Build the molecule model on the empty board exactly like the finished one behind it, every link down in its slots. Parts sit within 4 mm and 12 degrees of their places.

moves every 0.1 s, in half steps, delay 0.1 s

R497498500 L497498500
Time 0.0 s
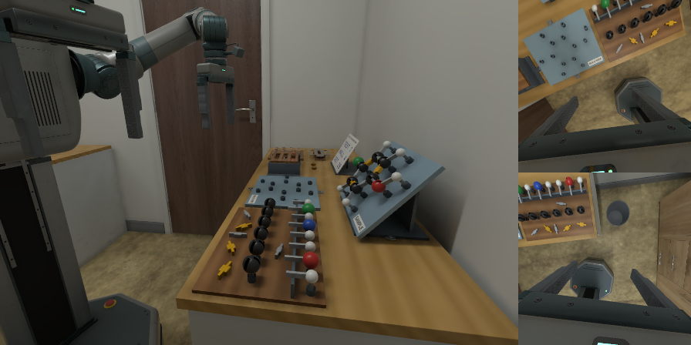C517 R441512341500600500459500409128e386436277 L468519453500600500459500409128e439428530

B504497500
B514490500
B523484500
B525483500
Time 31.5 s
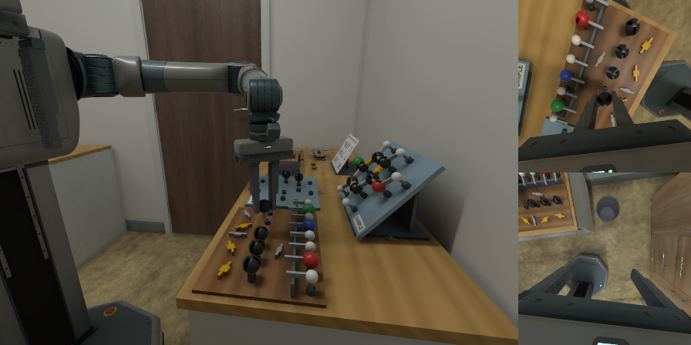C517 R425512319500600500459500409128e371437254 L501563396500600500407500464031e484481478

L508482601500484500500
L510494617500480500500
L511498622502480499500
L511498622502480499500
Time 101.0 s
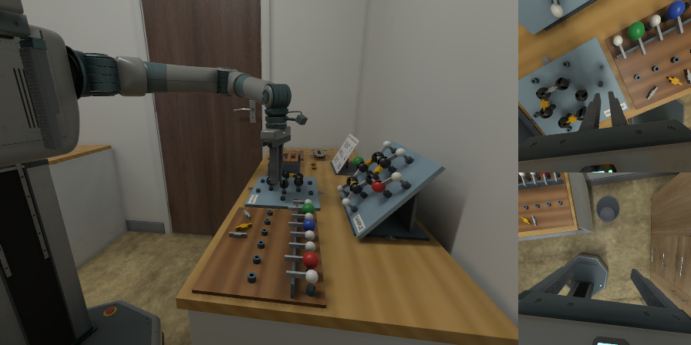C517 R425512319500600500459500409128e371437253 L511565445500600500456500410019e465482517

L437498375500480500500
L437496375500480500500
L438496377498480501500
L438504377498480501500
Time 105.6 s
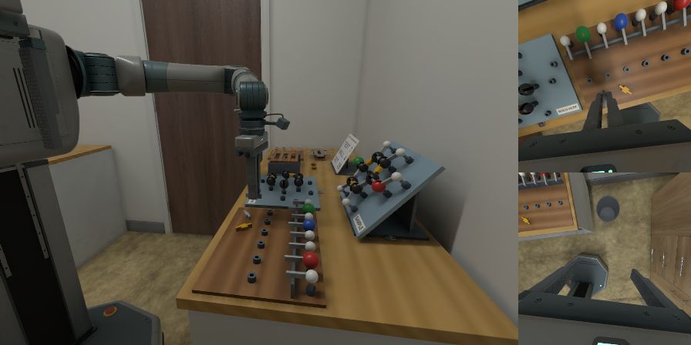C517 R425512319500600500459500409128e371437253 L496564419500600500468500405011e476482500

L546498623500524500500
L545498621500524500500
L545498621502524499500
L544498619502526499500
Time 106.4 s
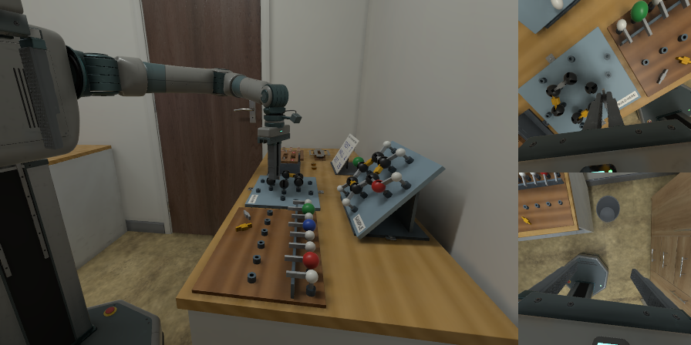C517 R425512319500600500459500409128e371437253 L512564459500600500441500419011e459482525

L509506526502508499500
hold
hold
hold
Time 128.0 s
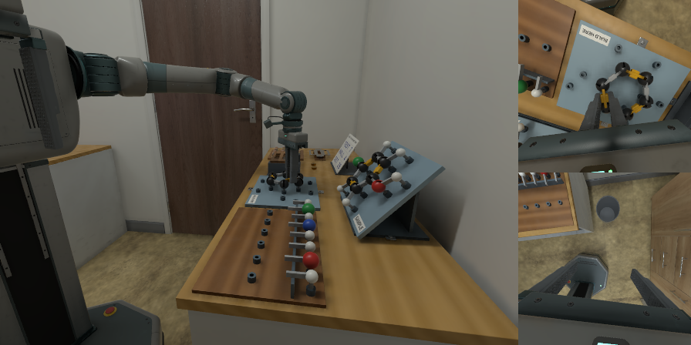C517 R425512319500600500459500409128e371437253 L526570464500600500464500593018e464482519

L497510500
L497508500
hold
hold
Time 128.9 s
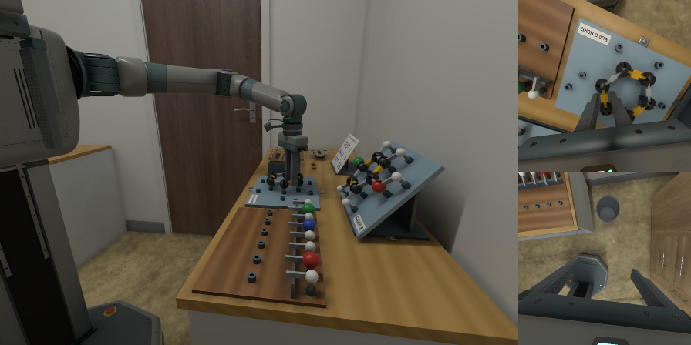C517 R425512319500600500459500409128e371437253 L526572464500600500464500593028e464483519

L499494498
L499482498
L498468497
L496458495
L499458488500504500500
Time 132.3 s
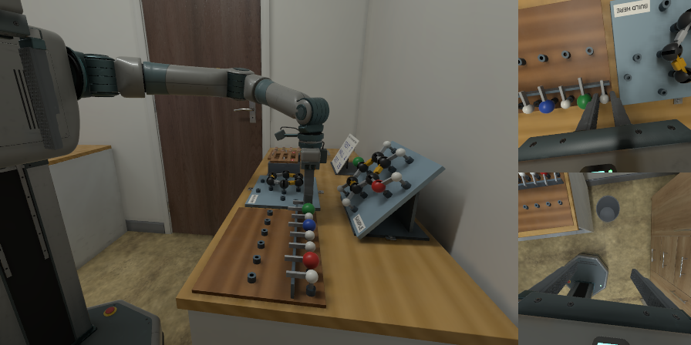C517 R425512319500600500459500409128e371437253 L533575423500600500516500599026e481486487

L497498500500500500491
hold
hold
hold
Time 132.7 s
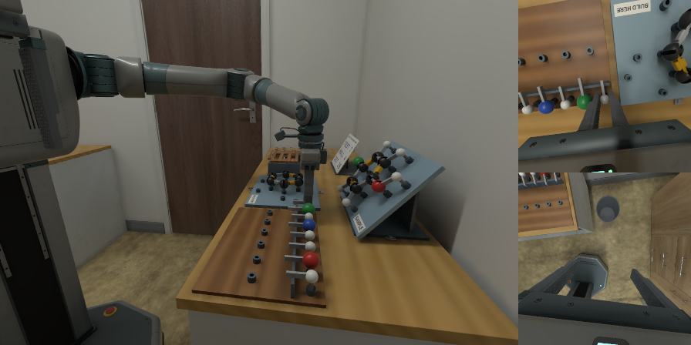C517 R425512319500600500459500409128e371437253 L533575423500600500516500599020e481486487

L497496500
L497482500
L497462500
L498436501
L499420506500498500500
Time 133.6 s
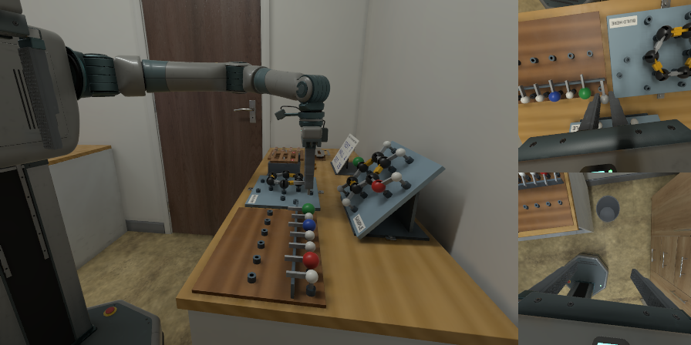C517 R425512319500600500459500409128e371437253 L534560427500600500512500599020e480480491

L521492609500476500500e475496553
L520498614500474500500e475500551
L521498616500474500500
L523498615502474499500
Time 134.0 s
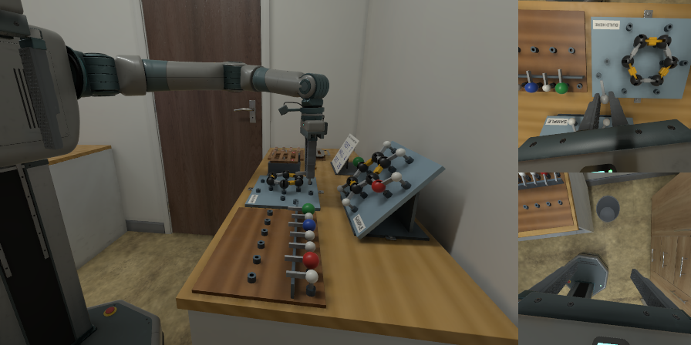C517 R425512319500600500459500409128e371437253 L538558446500600499497501600020e476478501

L523496615502474499500
L523498615502474499500
L521508616502474499500
L521520612502474499500e483510525
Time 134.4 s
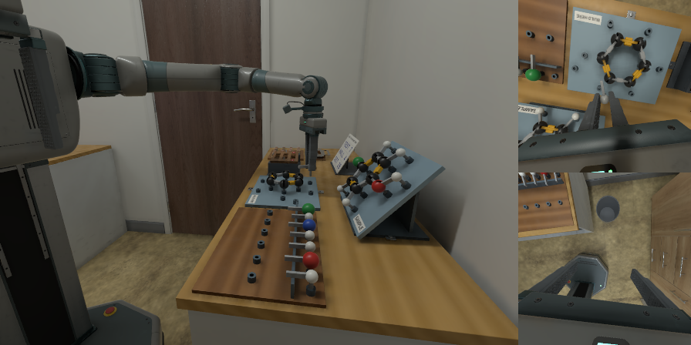C517 R425512319500600500459500409128e371437253 L543558465500600500482500598020e471479509

L518534598502474499500e491512514
L515542584500478500500
L509538556500484500500
L503528535500490500500
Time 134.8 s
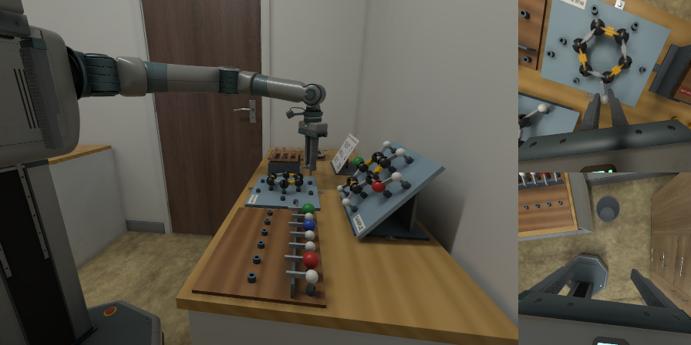C517 R425512319500600500459500409128e371437253 L546565482500600499468500595020e468481513

L502512516502494499500
L499504506
hold
hold
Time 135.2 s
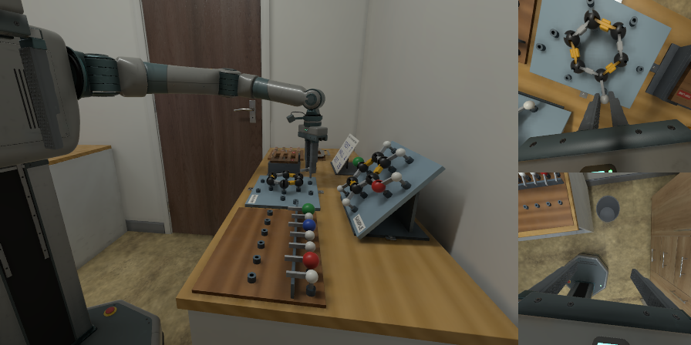C517 R425512319500600500459500409128e371437253 L547568485500600500464500593020e468483514

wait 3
L496496498
L495496496
hold
hold
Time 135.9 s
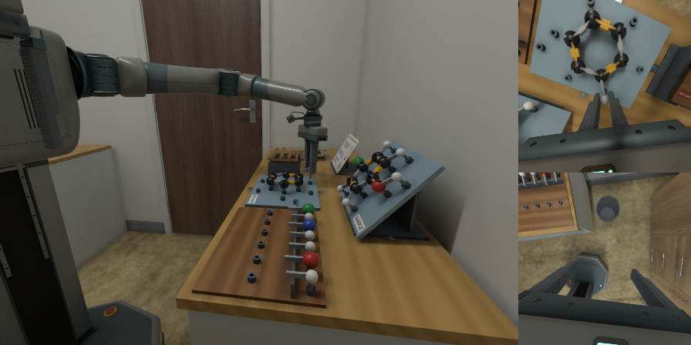C517 R425512319500600500459500409128e371437253 L547568485500600500464500593020e468483514

L499496498
hold
hold
L497498500501502502500
L497498500504504502500
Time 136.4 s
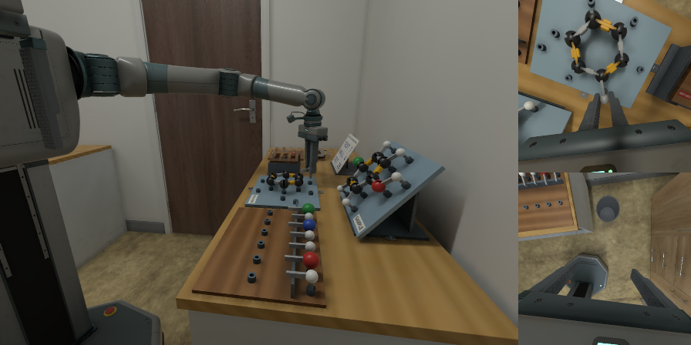C517 R425512319500600500459500409128e371437253 L547568485500600500464500593020e468483513

L497502500505504504500
L498504501
L498508501
L497510500
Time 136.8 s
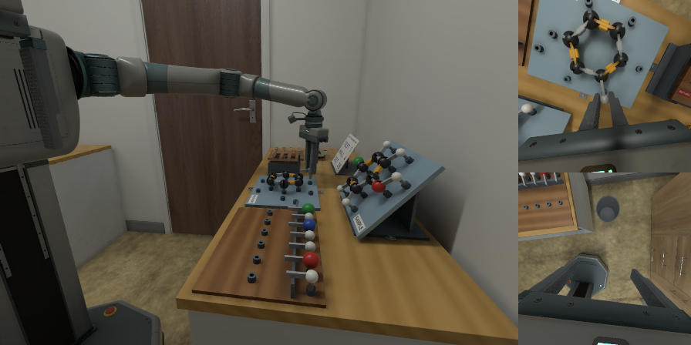C517 R425512319500600500459500409128e371437253 L547569485498600502466497594020e469483512

L497510500
L497510500
L497510500
L497510500
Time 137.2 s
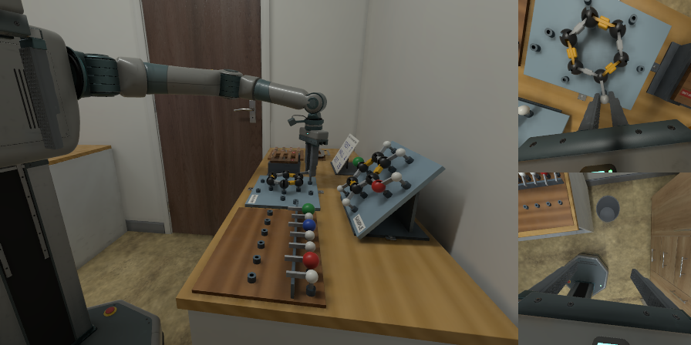C517 R425512319500600500459500409128e371437253 L547571485498600502466497594020e469484511

L497510500
L497510500
L497508500
hold
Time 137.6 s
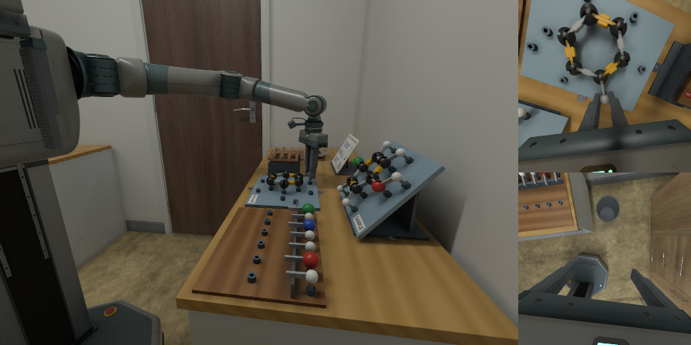C517 R425512319500600500459500409128e371437253 L547573485498600502466497594020e469485511

L499500498
hold
hold
hold
L497498500500500500510
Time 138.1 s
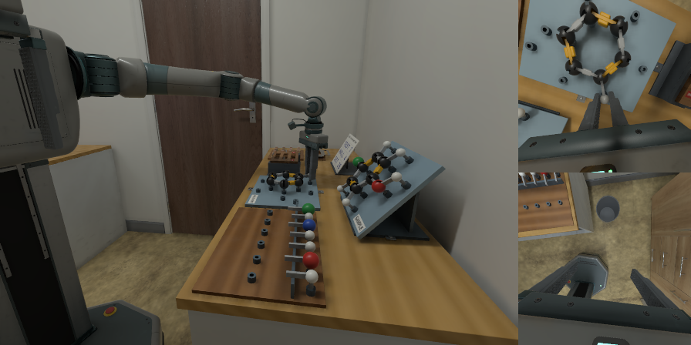C517 R425512319500600500459500409128e371437253 L547574485498600502466497594020e470486511

hold
hold
hold
L496486498
L496472498
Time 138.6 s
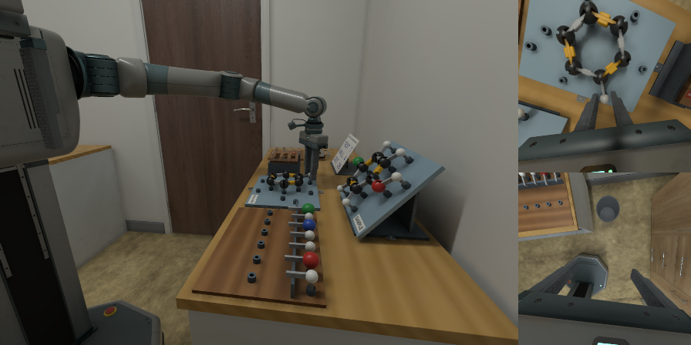C517 R425512319500600500459500409128e371437253 L547574485498600502466497594030e470486511

L497456500
L496446498
L495452486500502500500
L491468464499506498500e504482495
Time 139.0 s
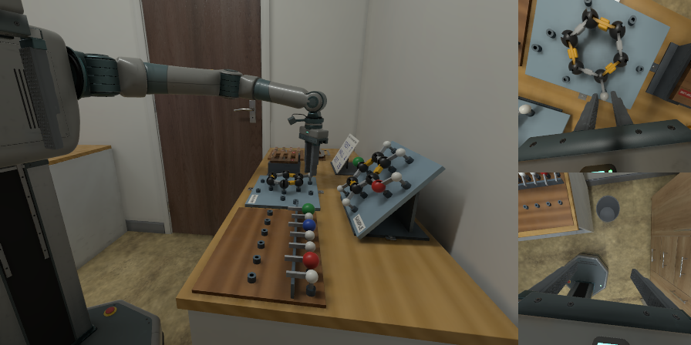C517 R425512319500600500459500409128e371437253 L547568485498600502466497594030e469484512

L484484435499512498500
L478492404499518498500
L473496383500522500505
L472496371500524500500
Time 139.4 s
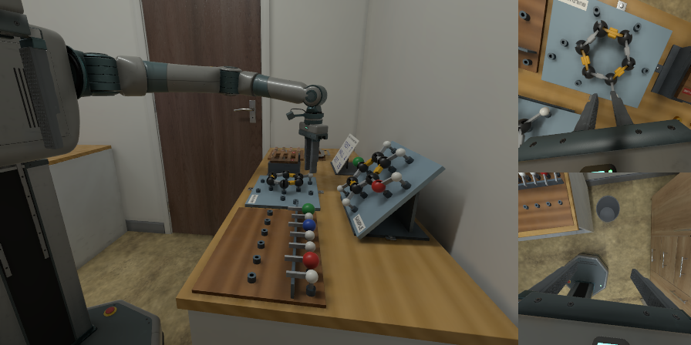C517 R425512319500600500459500409128e371437253 L545565476499600502472498596030e470481511

L471498370498524501505e529496451
L469496368497524500500
L469496368497524500500
L469496368497524500500
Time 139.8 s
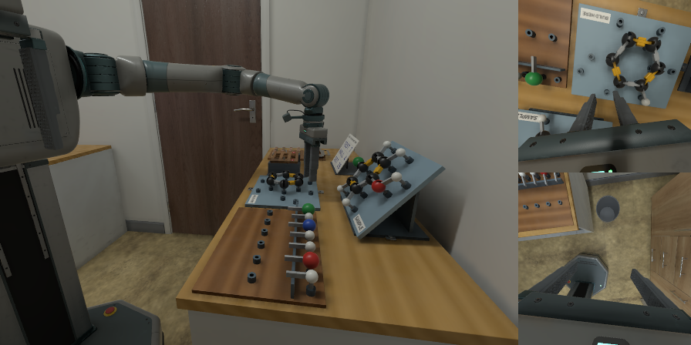C517 R425512319500600500459500409128e371437253 L541565454499600502486498599040e474481504

L471498367497524500500
L472498369497524500500e534500422
L471500374497524500500
L474502385497524500500
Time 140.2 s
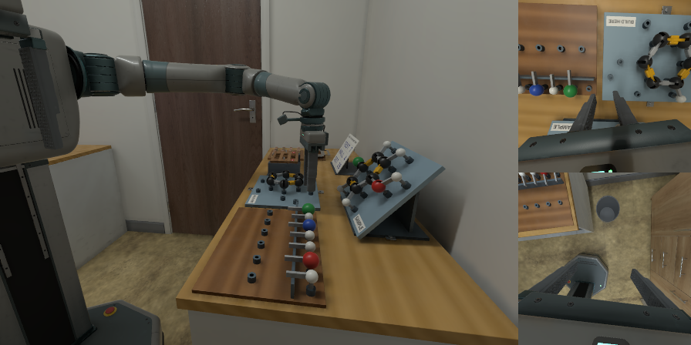C517 R425512319500600500459500409128e371437253 L536565431500600501500499600040e479481493

L478506407499520498500
L483506433499516498500
L490504460
L493502480
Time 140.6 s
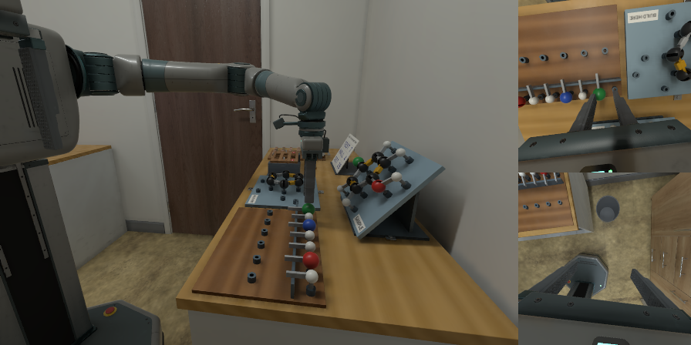C517 R425512319500600500459500409128e371436253 L532566414500600500513500599040e483482482

L495500494498502501500
L497498500
L498498501
hold
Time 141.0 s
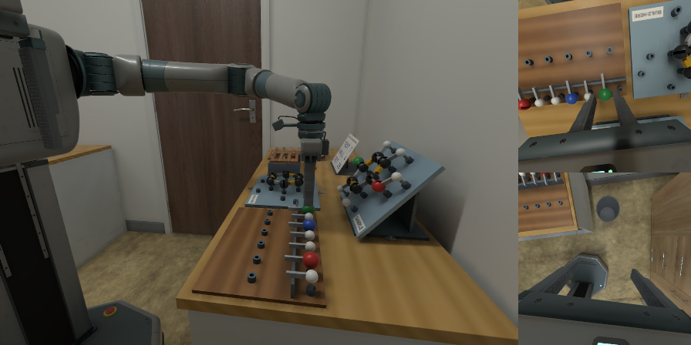C517 R425512319500600500459500409128e371436253 L531566411500600499515501599040e483483481

hold
hold
L498498501
L500498503
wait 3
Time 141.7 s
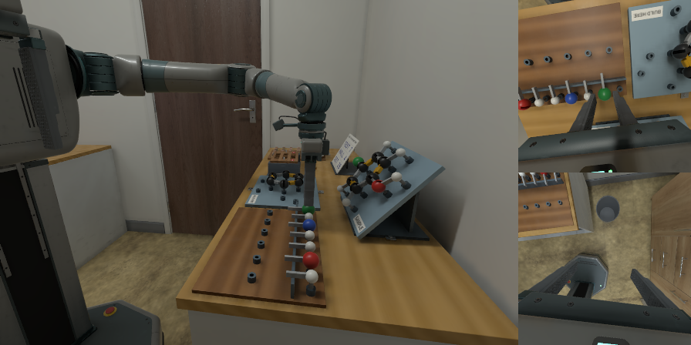C517 R425512319500600500459500409128e371436253 L532566412500600499515501599040e483483481

L497508500502500499500
L497518500
L497532500
L497538500e505518484
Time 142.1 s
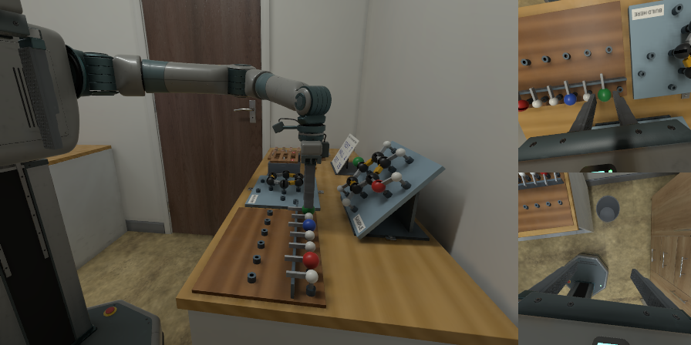C517 R425512319500600500459500409128e371436253 L531568412500600500515500599040e483483481

L497536500e503514488
L499526498
L497512500
L497504500
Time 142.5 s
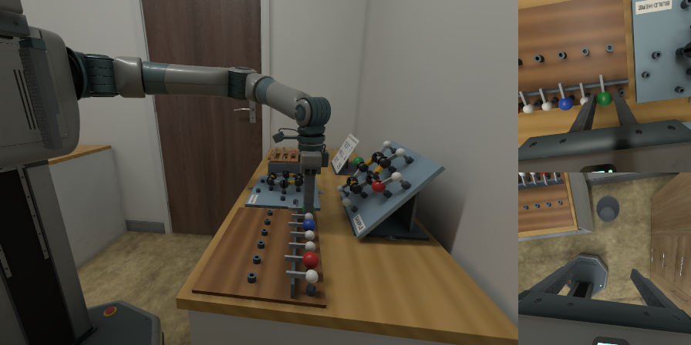C517 R425512319500600500459500409128e371437253 L532574412500600500515500599040e484486479

hold
hold
hold
L498498501500500500490
hold
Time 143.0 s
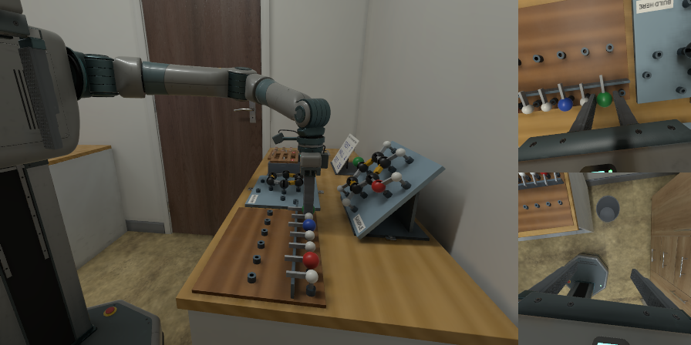C517 R425512319500600500459500409128e371437254 L531575412500600500515500599040e484486479

hold
hold
L497488500
L497474500
L498450501
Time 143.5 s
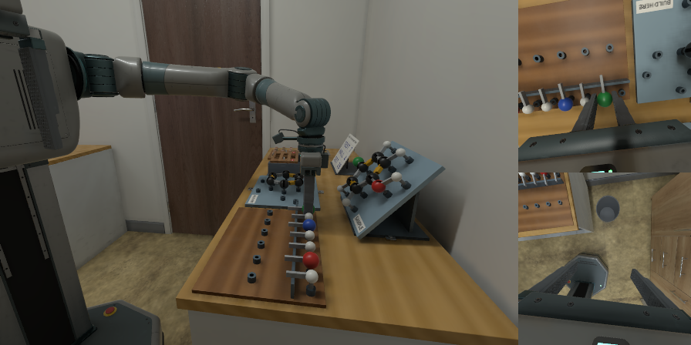C517 R425512319500600500459500409128e371437253 L531574412500600500515500599034e484486479

L498426501
L498420514500494500500
L496430535500484500500
L493450565500470500500
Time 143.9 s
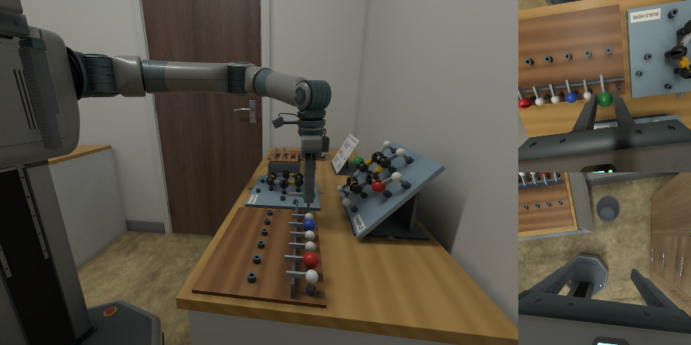C517 R425512319500600500459500409128e371437254 L532563413500600500513500599034e483481481

L492472593501456502500e474480569
L491486616501448502500
L490496627501442502500
L489498630500440500500
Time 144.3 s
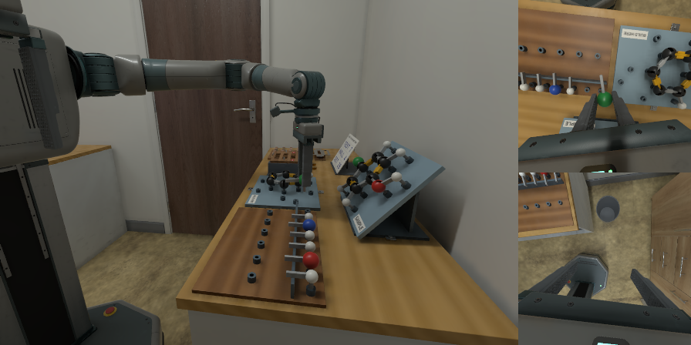C517 R425512319500600500459500409128e371437253 L531558429500600500488500599034e479478493

L491498632502438499500
L491498632503438500500
L491498632501440502500
L489498630501440502500e450500570
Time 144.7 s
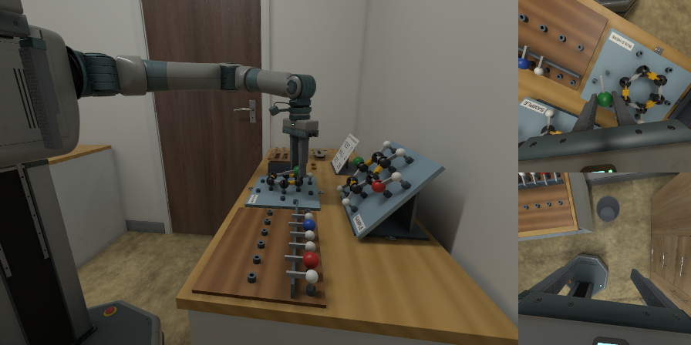C517 R425512319500600500459500409128e371437253 L530558452500600500453500588034e471478509

L489496630500440500500e449496565
L489496630502438499500
L489496630503438500500
L489502630503440500500
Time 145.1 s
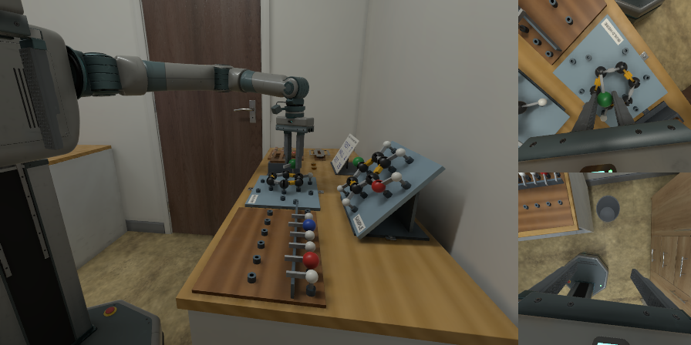C517 R425512319500600500459500409128e371437253 L528558474500600500424500565034e461478522

L490512627501440502500
L491528619500442500500
L492540603500444500500
L492542580502456499500
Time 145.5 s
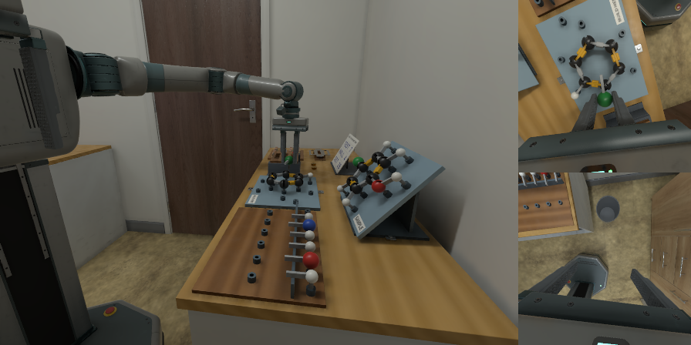C517 R425512319500600500459500409128e371437253 L527561496499600500406499534034e453480531

L494534552502470499500
L495520526502482499500
hold
hold
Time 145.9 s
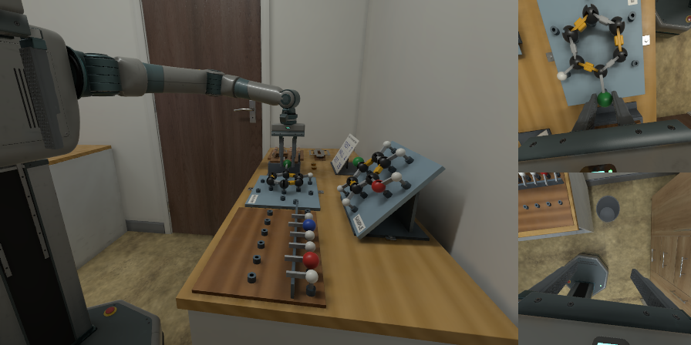C517 R425512319500600500459500409128e371437253 L527567505499600500401499517034e449482534

hold
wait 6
L499500498
L499504498503498500500
L499506498
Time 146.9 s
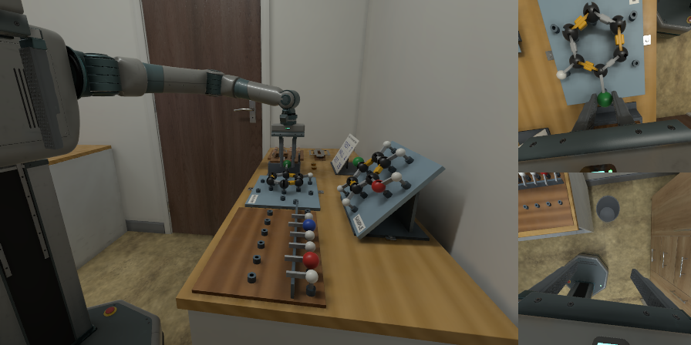C517 R425512319500600500459500409128e371437253 L527568505499600501401499516034e449482534

L497508500
L497510500500500500500
L497510500
L499510498
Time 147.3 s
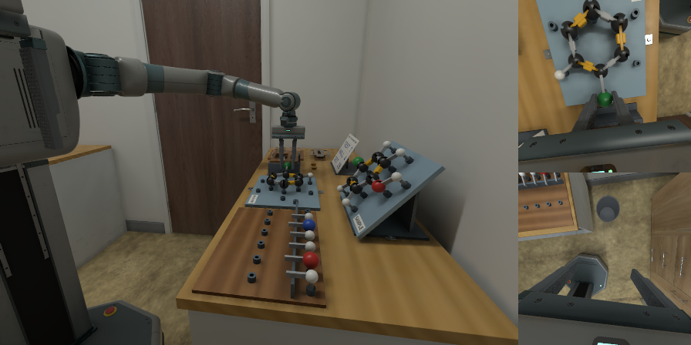C517 R425512319500600500459500409128e371437253 L527570505498600502401498515034e450482534

L499508498
L498510497
L497510500
L497510500
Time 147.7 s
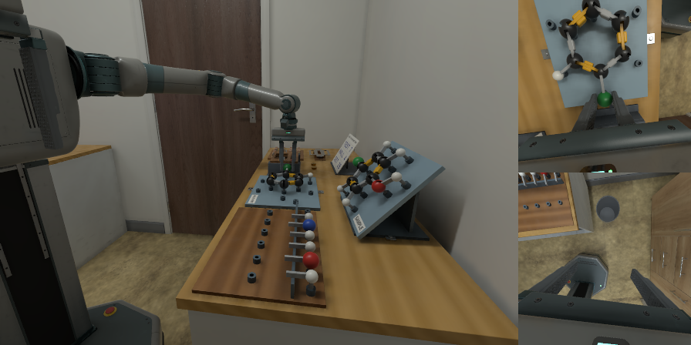C517 R425512319500600500459500409128e371437253 L527572505498600501401498515034e450483533

L497506500
hold
hold
hold
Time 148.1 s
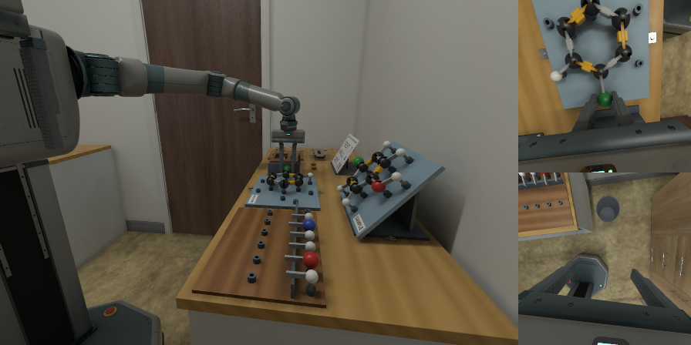C517 R425512319500600500459500409128e371437253 L527574505498600501401498515034e450483533

L497498500500500500510
L497498500500500500509
hold
hold
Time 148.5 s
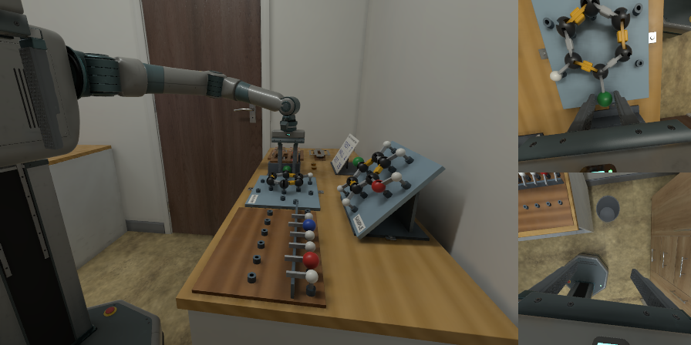C517 R425512319500600500459500409128e371437253 L527574505498600501401498515043e450483533

L499494498
L499480498
L498464497
L497452490500502500500e501482502
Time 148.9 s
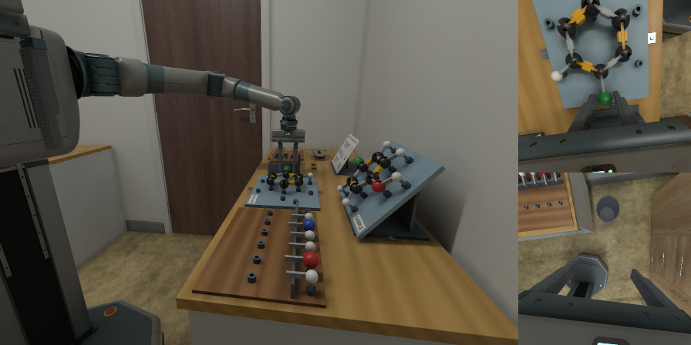C517 R425512319500600500459500409128e371437253 L527572505498600501401498515043e450483533

L496448478500508500500
L497460450500516500500
L498476420500526500500
L496490391500534500500
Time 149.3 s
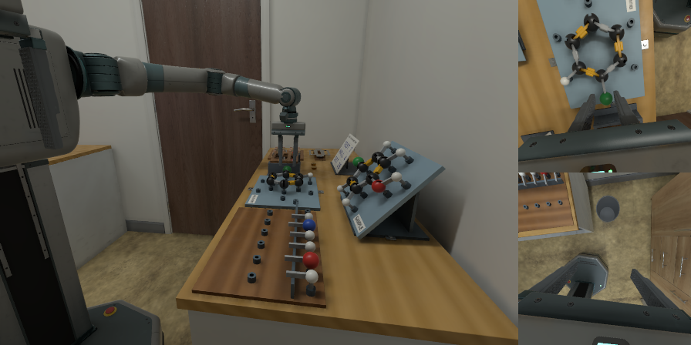C517 R425512319500600500459500409128e371437253 L527565500499600501402498521043e450481533

L495496376500540500493
L495498369500542500500
L497496368499544498493e555496444
L495496366499542498500e556494438
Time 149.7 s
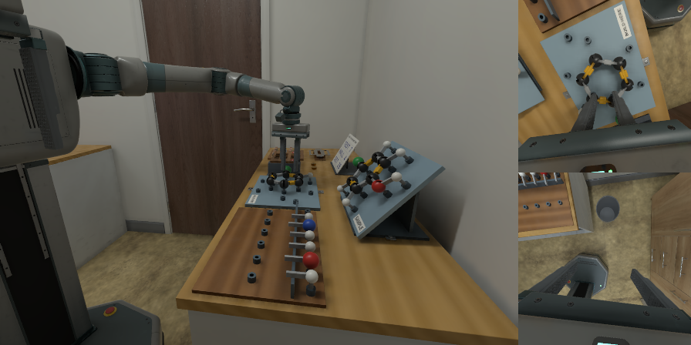C517 R425512319500600500459500409128e371437253 L526565479499600502410498543029e457481527

L495496366499542498500e557494433
L495498366500542500500
L495498366498544501500
L495498366498544501500
